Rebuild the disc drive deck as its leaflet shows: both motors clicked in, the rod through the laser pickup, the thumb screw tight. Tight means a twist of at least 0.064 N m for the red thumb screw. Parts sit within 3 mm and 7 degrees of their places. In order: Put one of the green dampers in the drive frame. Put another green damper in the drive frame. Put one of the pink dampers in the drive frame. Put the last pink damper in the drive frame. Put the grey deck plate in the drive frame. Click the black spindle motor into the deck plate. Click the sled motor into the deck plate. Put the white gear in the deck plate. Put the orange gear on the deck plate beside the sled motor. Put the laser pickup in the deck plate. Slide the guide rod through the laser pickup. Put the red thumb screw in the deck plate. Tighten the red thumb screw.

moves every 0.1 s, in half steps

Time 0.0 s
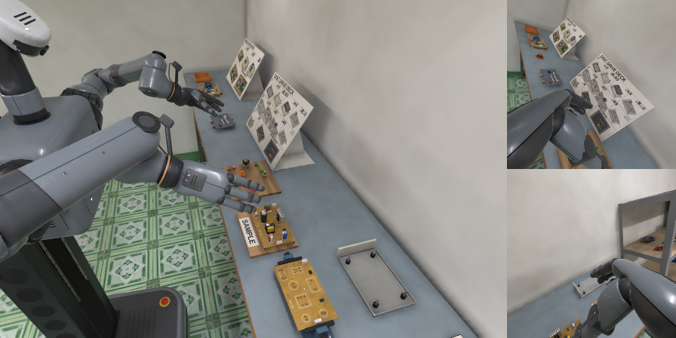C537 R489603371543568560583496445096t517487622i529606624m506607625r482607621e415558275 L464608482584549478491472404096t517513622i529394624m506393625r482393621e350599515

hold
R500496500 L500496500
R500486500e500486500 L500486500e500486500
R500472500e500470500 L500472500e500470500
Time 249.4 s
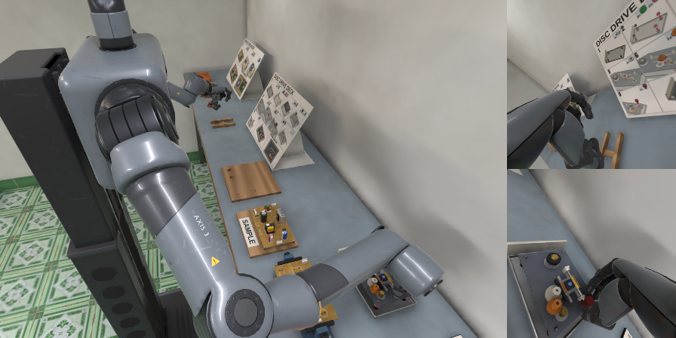C537 R589667349500600500572500570020t516528623i525565624m506565624r487540566e493599299 L459642568510594533449533421020t517479608i526429609m506456574r487460566e366568500

Rt500502500m500499500
Rt500505500i500497500m500496500
hold
Rt500504500i500497500m500496500
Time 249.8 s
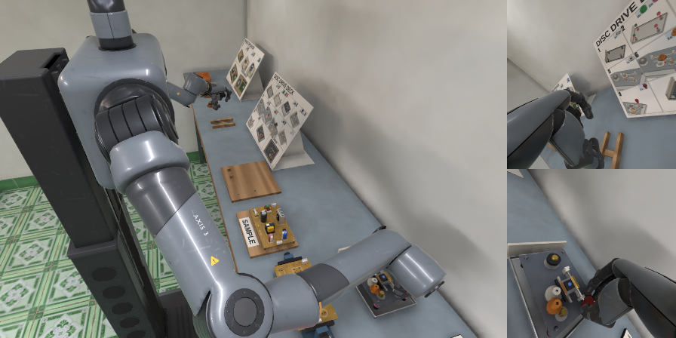C537 R589667349500600500572500570015t516531624i525563624m506562624r487540566e493598299 L459642568510594533449533421020t517479608i526429609m506456574r487460566e366568500

Rt500499500i500497500m500496500
Ri500497501m500496501
Ri500497501m500496501
Ri500495500m500501500
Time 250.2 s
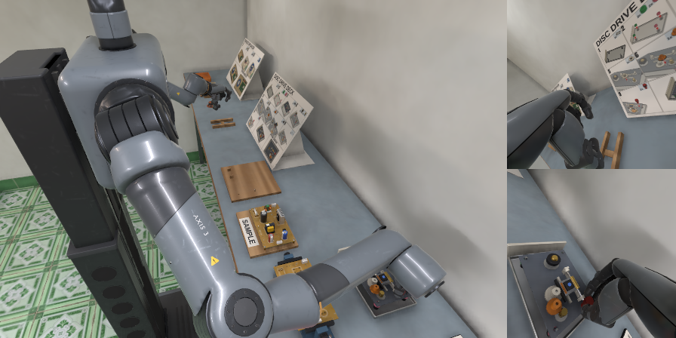C537 R589667349500600500572500570012t516530624i525560625m506558625r487540566e493598299 L459642568510594533449533421020t517479608i526429609m506456574r487460566e366568500

Ri499493499
Rt501503500i500497499m500497499
Rt501509498i500496498m500493498r500500499
Rt502515496i499493497m500491497r500500497
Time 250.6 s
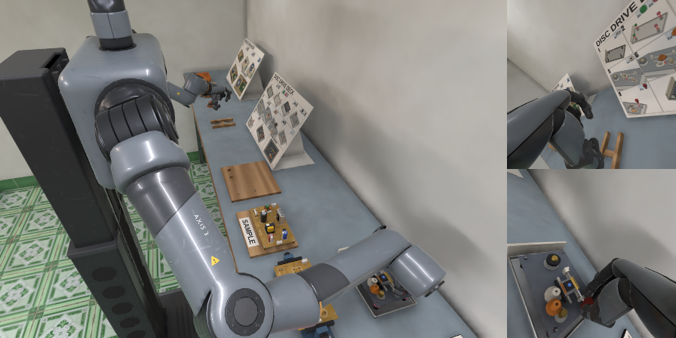C537 R589667349500600500572500570010t517531624i524558625m506557625r487540566e493598299 L459642568510594533449533421020t517479608i526429609m506456574r487460566e366568500

R500500500500504500500
R500502500498532501500t501513496r500500497
R500500500498566499500r500500497
R499500502500590500500t501513496r500500497
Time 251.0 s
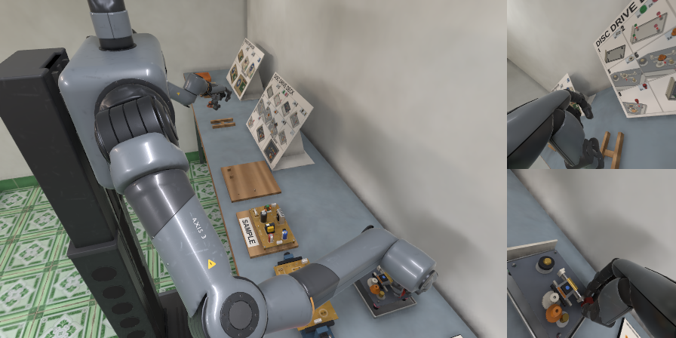C537 R589667349499600499586501551008t516532623i524557624m506557625r487540562e490602300 L459642568510594533449533421020t517479608i526429609m506456574r487460566e366568500

R501500502501604498500t502515495i499493497m500492496r500500497
R501500502501610498500t502517495i499492497m500491496r500500497
R501500502499612498500t502518494
R501502502498614499500r500501498
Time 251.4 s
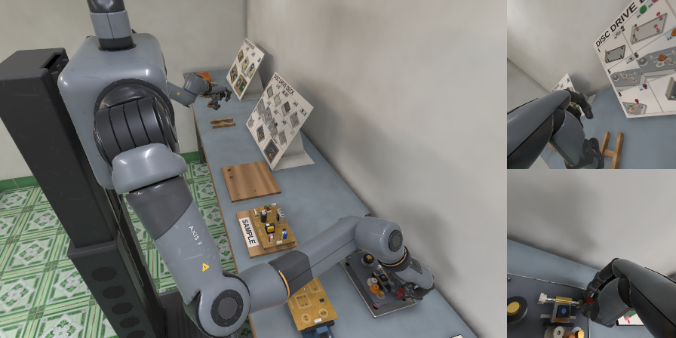C537 R589667349499600500597501475008t516532623i524557624m506557625r487540559e485616315 L459642568510594533449533421020t517479608i526429609m506456574r487460566e366568500

R501500502498614499500
R501500502498592499500t501510498i500495499m500495498
R501500504498548499500t500501500i500499500m500499500r500499501
Rt500499500i500501500m500501500
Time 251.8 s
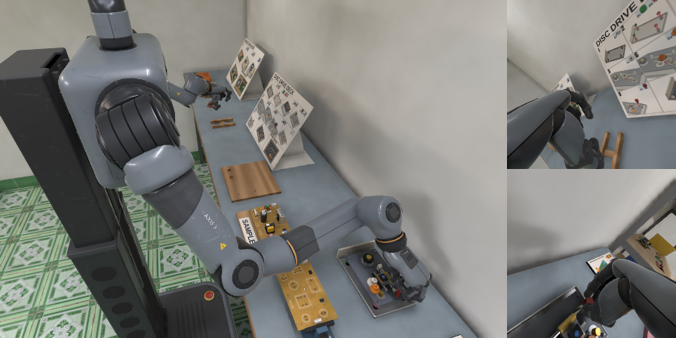C537 R590667350500600499564500423009t516531624i524557625m506558625r487541558e491619333 L459642569510594533448533421020t517479608i526429609m506456574r487460566e366568500

Rt501498500i500502500m500501500
Ri500502499m500502499
Rt500497500i500502500
Rt500497500i501506500m500507500r500500503
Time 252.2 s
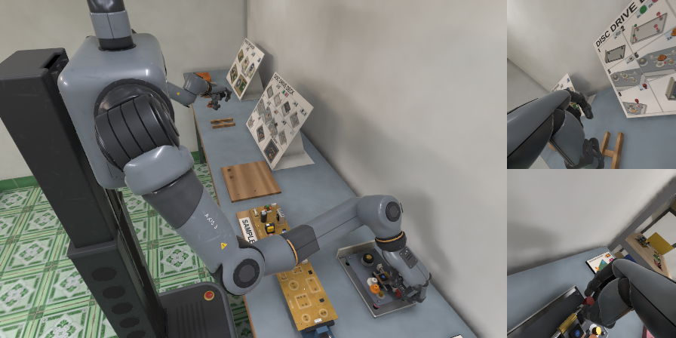C537 R590667350500600499564499423014t516529624i525560624m506560625r487540559e491619333 L459642568510594533449533421020t517479608i526429609m506456574r487460566e366568500

Rt500499500i501506500m500508500r500500505
Rm500506500r500500505
Rm500501500r500500505
R501500498500480500500e493498475
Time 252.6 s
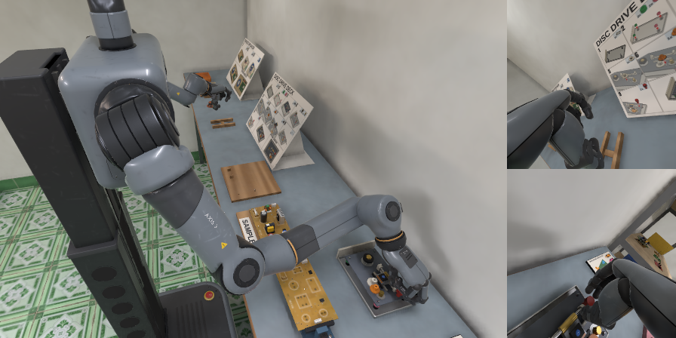C537 R589667350500600499564499423022t516528624i525566624m506567625r487540564e491619333 L459642568510594533449533421020t517479608i526429609m506456574r487460566e366568500

R501500498500436500500
R499500498499402502500m500499500
R496498499500390500500e470476399
R496498499502388501500
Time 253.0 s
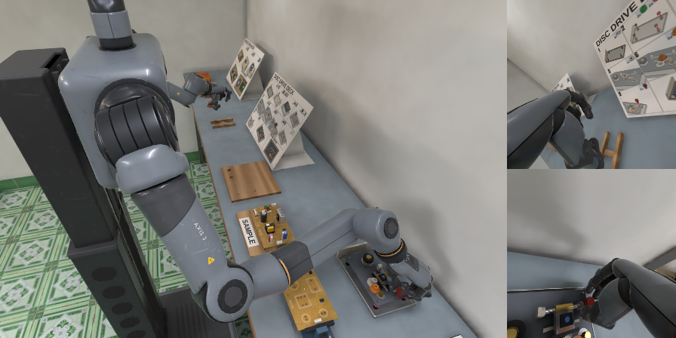C537 R589667350499600499596500473021t516528624i525566624m506566625r487540566e485616317 L458642568510594533449533421020t517479608i526429609m506456574r487460566e366568500

R499500498502386501500
R500498500502390501500
R501498498502400501500
R501498496502412501500
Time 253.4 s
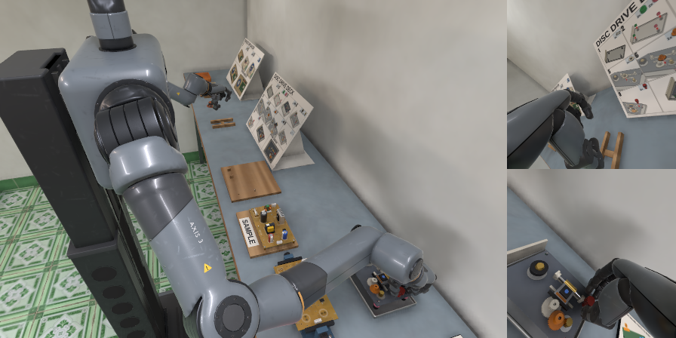C537 R589667350499600498586502550021t516528624i525566624m506566625r487540566e490603301 L459642568510594533449533421020t517479608i526429609m506456574r487460566e366568500

R501496496502444499500
hold
R498498499502496501500
hold
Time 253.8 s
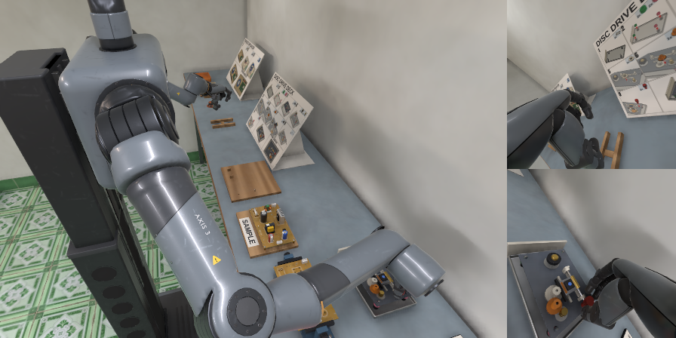C537 R589667349500600499571501570021t516528624i525566624m506566625r487540566e493598299 L459642568510594533449533421020t517479608i526429609m506456574r487460566e366568500

hold
hold
Rt501503500i500498500m500497500
Rt501505500i500496500m500495500
Rm500495500
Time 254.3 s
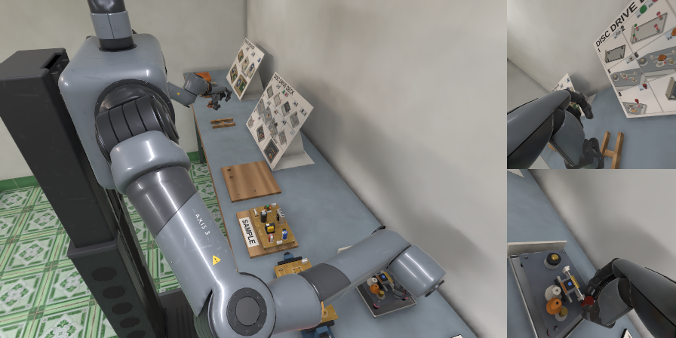C537 R589667349499600500571501570016t517530624i525564624m506563625r487540566e493598299 L459642568510594533449533421020t517479608i526429609m506456574r487460566e366568500

Rt500505500i500496500m500495500
Rt500499500i500496500m500495500
Ri500496500m500495500
Ri500496500m500500499
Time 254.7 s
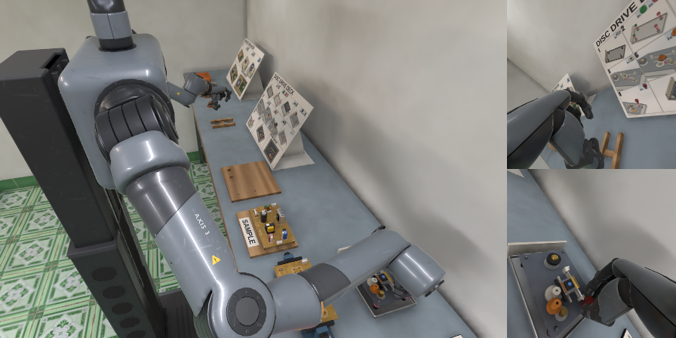C537 R589667349500600500571500570012t517531624i525560625m506558625r487540566e493597299 L459642568510594533449533421020t517479608i526429609m506456574r487460566e366568500

R500500500499500502500t500507499i500499500m500498499
Rt501515496i500497498m500495497r500501498
Rt501516495i500496498m500493497r500500497
R500500500500506500500
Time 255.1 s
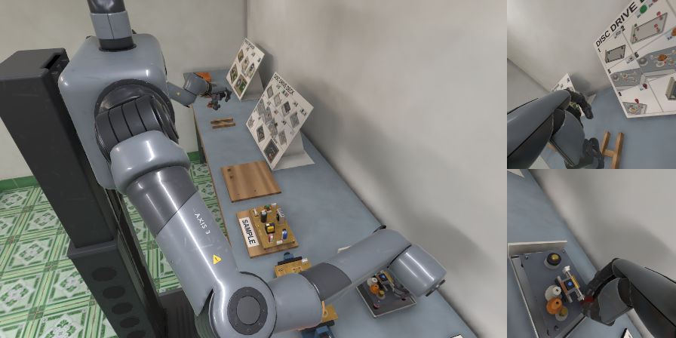C537 R589667349499600500571501570009t517533623i525559624m506558625r487540565e494597299 L459642568510594533449533421020t517479608i526429609m506456574r487460566e366568500

R500500500500536500500t501513496i500494498m500493497r500500497
R501500502500568500500r500500497
R499500502501588498500t502514496m500492497r500500497
R499500502501600498500t502516495i499493498m500491496r500500497
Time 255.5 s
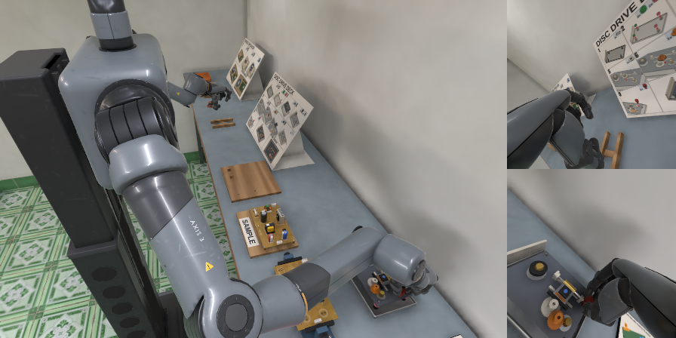C537 R589667349498600500594502535008t516534623i525559624m506558625r487540561e488604301 L459642568510594533449533421020t517479608i526429609m506456574r487460566e366568500

R501500502500610500500t502517495i499492498
R503500503498614499500t503518494m500490496r500501498
R504500501498614499500r500501498
R504500501498614499500
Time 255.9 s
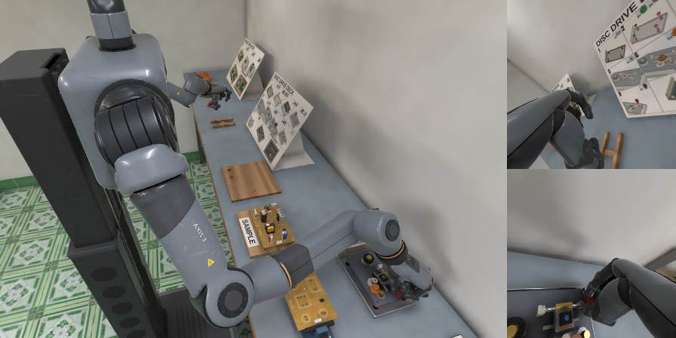C537 R589667350499600501590501455007t514534623i524557624m506558625r487541558e487617320 L459642569510594533449533421020t517479608i526429609m506456574r487460566e366568500

R501500502498592499500t504510497i500497498m500494497
R499500502498548499500t502501500i500501500m500499499r500499501
Rt502499500i500502500m500500499
Rt501499500i500503501
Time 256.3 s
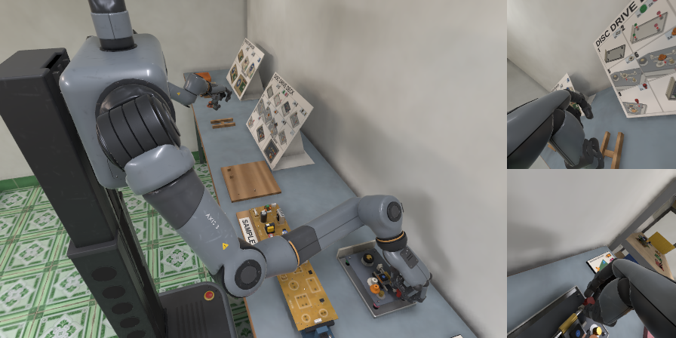C537 R590667350500600500564500423010t513532624i524558624m506560625r487540558e491618331 L459642569510594533449533421020t517479608i526429609m506456574r487460566e366568500

Rt501498500i500503501m500501500
Rt501498500i500503500m500502500
Rt502495500i501506500m500506500r500500503
Rt502497500m500505500r500500505
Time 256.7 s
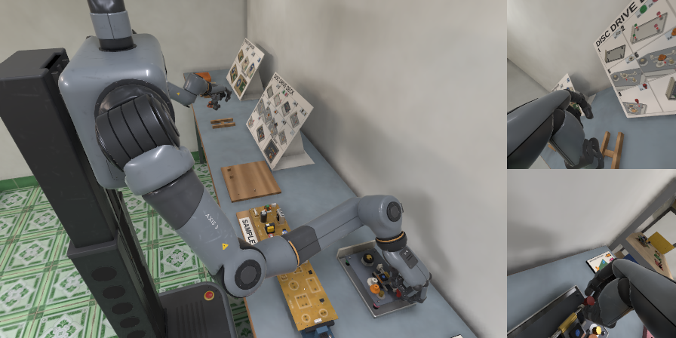C537 R590667350499600500564500423016t514529624i525562624m506563625r487540559e492618332 L459642569510594533449533421020t517479608i526429609m506456574r487460566e366568500

R500500500500502500500m500503499r500500506
Rt501500500i500501500r500500505
R500500500500480500500
R500500500500436500500e473496436
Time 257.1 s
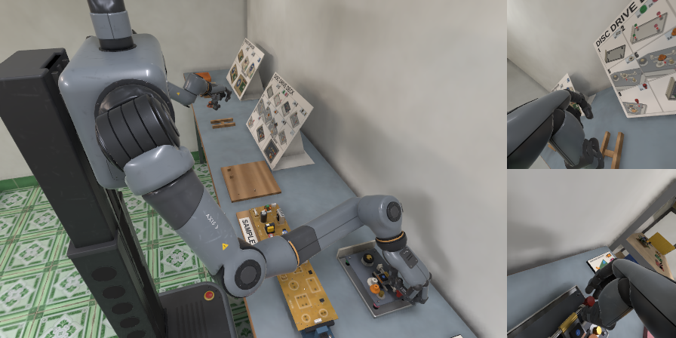C537 R590667350499600500567500426021t516528623i525565624m506566624r487540566e491618330 L459642569510594533449533421020t517479608i526429609m506456574r487460566e366568500

R497500497500404500500r500500501
R497498495500392500500t501501500
R497498497500388500500e484456406
R498498499502388501500
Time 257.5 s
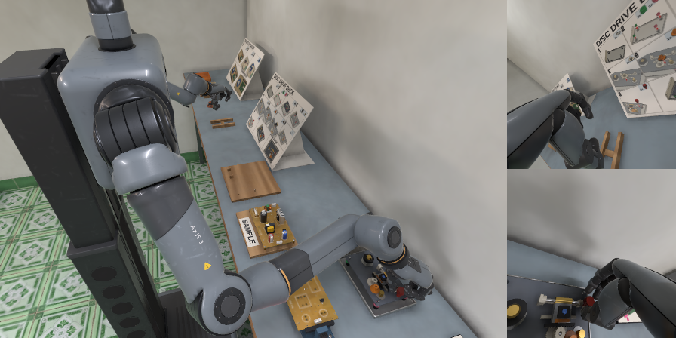C537 R589667350499600499600501493021t517528624i525565624m506566624r487540567e485613311 L458642568510594533449533421020t517479608i526429609m506456574r487460566e366568500

R500498500502410499500
R501498498502454499500
hold
hold
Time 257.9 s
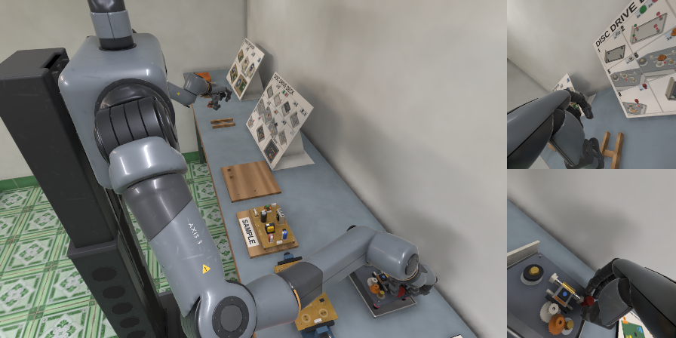C537 R589667350499600500594501533021t517528623i525565624m506566624r487540567e487606302 L459642568510594533449533421020t517479608i526429609m506456574r487460566e366568500

hold
R500500500500500500500
hold
R500504500
Rt500505500i500496500m500496500
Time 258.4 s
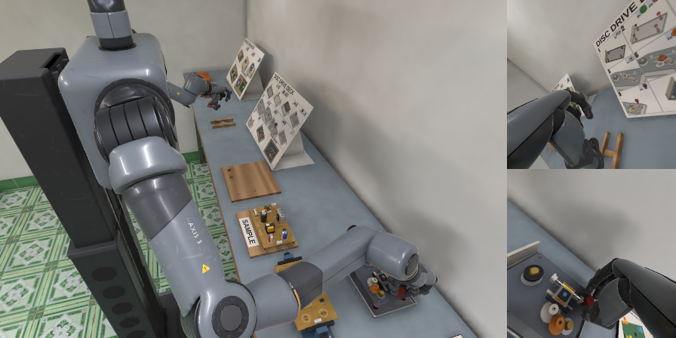C537 R589667350499600500594501533021t517528623i525565624m506566624r487540567e487606302 L459642568510594533449533421020t517479608i526429609m506456574r487460566e366568500

hold
R500500500i500496500m500496500
Rt500499500i500496500m500496500
Rt500499500i500496500m500496500
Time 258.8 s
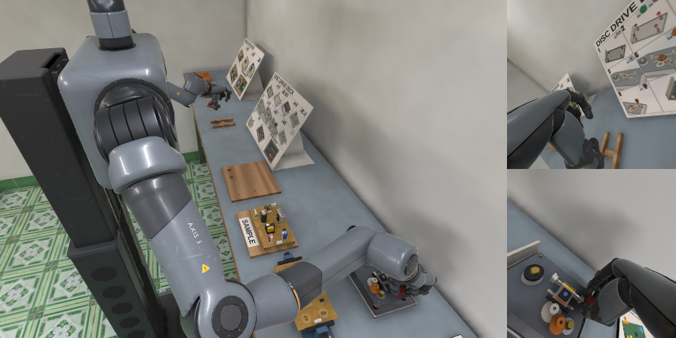C537 R589667350499600500594501533013t517532624i525561625m506561624r487540567e487606303 L459642568510594533449533421020t517479608i526429609m506456574r487460566e366568500

Ri500495500m500496500
Ri500495500m500501500
Rt501512497i500496498m500496498r500500499
Rt502524492i499491496m500491496r500500497
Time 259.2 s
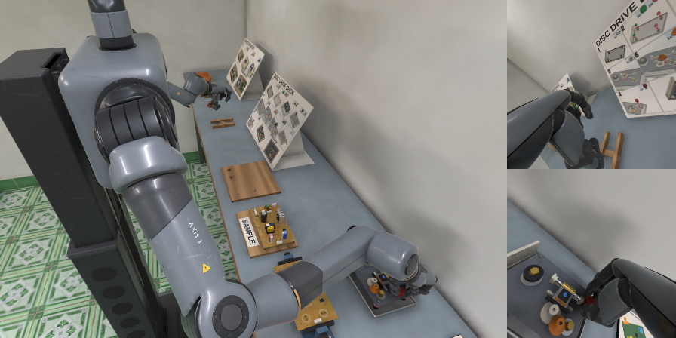C537 R589667350499600500594501533010t517531624i524557625m506559624r487540566e487606303 L459642569510594533449533421020t517479608i526429609m506456574r487460566e366568500

Rt503524491i499490495m500489495
R500500500500516500500i499489496r500500497
R502500501500548500500m500489495r500500497
R502500501500572500500t503523491i499488495m500488494r500500497
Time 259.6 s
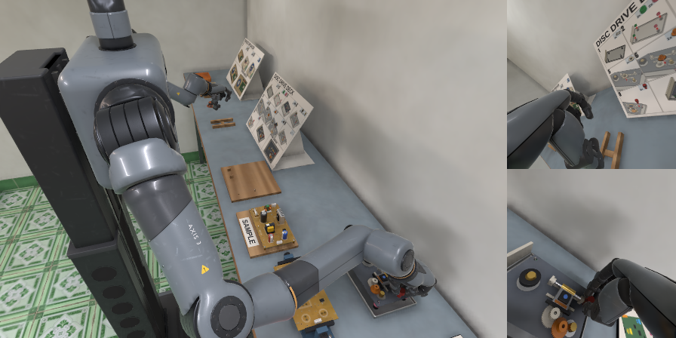C537 R589667350499600500598501518007t516534623i524557624m506559624r487540563e486609306 L459642568510594533449533421020t517479608i526429609m506456574r487460566e366568500

R502500501500582500500t505526489i499488495m500486494r500500497
R502500501498568499500t507530487i499487494m500484492r500500497e505530552
R502500501498536499500t509531486m500483492
Rt511531486r500501498
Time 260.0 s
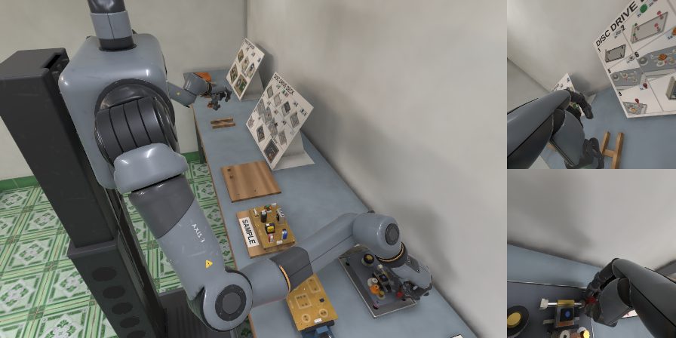C537 R589667350499600499596501474006t511534623i524554623m506560624r487540559e486616315 L459642569510594533449533421020t517479608i526429609m506456574r487460566e366568500

R501498498t512531486i499489496m500483491
hold
Rt513531486r500501499
hold
Rt507517495i500494498m500491496
